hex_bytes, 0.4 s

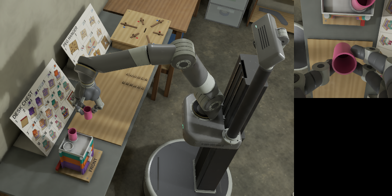R -151 1333 1012, 0 100 0, -95 0 30, 21, tips 0 -22 175, 30 21 178, 0 22 178, -30 95 176. Base. Camera 1608, 7 77 63, 100 -9 0

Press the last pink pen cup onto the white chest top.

C7C8ED7058077EF7E5F67800800800800800800800800800800800800800800800
